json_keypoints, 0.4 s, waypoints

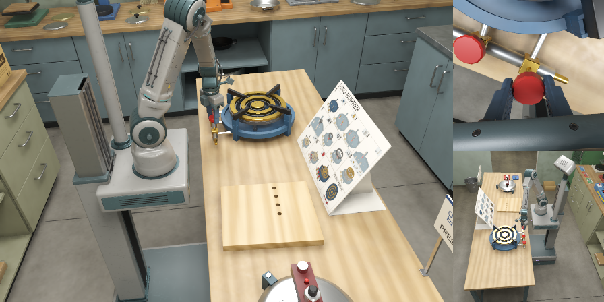R 279 261 100, 0 0 -100, 50 -86 0, 36. Base. Camera 258 -1050 922, 4 80 -60, 99 -9 -5
{"arm": {"points": [278.6, 260.9, 220.3, 264.7, 285.1, 100.3, 292.8, 236.6, 100.3]}, "base": [0.0, 0.0, 0.000]}

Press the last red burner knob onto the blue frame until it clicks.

{"arm": {"points": [278.9, 260.7, 216.3, 273.5, 269.6, 96.3, 284.0, 252.1, 96.3]}}
